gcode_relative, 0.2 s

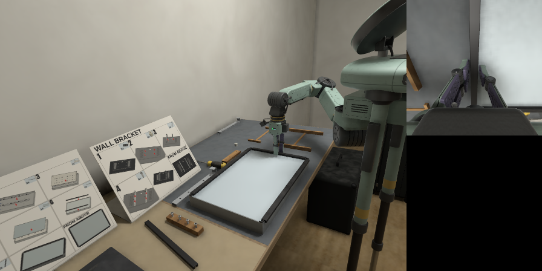R 488 128 60, 0 0 -100, -25 97 0, 21. Base. Camera -152 1026 548, 76 -55 -34, -61 -78 -9

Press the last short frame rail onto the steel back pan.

G91 G1 X0.0 Y0.0 Z9.9
